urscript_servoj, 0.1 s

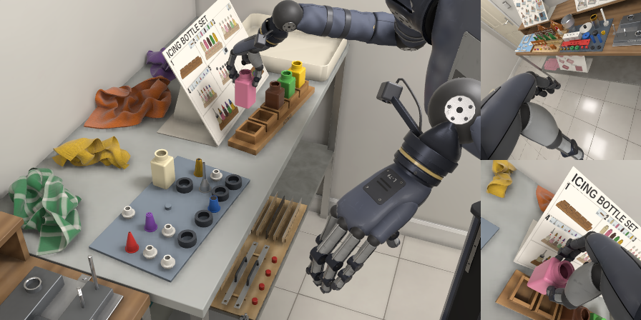R joints -45 34 53 120 32 -73 40, 252 -610 201, 0 0 -100, 56 -83 0, 38, tips 15 19 124, 24 72 125, 7 73 125, -10 43 56, -22 42 51. L joints 79 53 -58 124 63 -97 61, 498 201 437, 0 0 -100, -100 0 0, 96, tips 15 12 123, 21 -106 124, 4 -106 125, -13 -107 122, -28 -104 102. Torso joints 887. Camera 856 610 997, -34 -71 -62, -90 44 0
servoj([-0.7797, 0.6000, 0.9328, 2.0947, 0.5610, -1.2690, 0.6903]) # right
rq_move(153) # right
set_thumb([0.015, 0.019, 0.124]) # right
set_index([0.024, 0.072, 0.125]) # right
set_middle([0.007, 0.073, 0.125]) # right
set_ring([-0.010, 0.043, 0.056]) # right
set_little([-0.022, 0.042, 0.051]) # right
servoj([1.3819, 0.9240, -1.0100, 2.1603, 1.0992, -1.7000, 1.0661]) # left
rq_move(0) # left
set_thumb([0.015, 0.012, 0.123]) # left
set_index([0.021, -0.106, 0.124]) # left
set_middle([0.004, -0.106, 0.125]) # left
set_ring([-0.013, -0.107, 0.122]) # left
set_little([-0.028, -0.104, 0.102]) # left
set_torso([0.887])

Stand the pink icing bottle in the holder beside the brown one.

servoj([-0.8564, 0.5219, 1.0086, 2.0401, 0.6218, -1.1665, 0.5781]) # right
rq_move(193) # right
set_thumb([0.016, 0.036, 0.121]) # right
set_index([0.023, 0.063, 0.123]) # right
set_middle([0.006, 0.063, 0.122]) # right
set_ring([-0.011, 0.043, 0.055]) # right
set_little([-0.021, 0.042, 0.051]) # right
servoj([1.3794, 0.9241, -1.0117, 2.1604, 1.0960, -1.6978, 1.0663]) # left
set_torso([0.888])
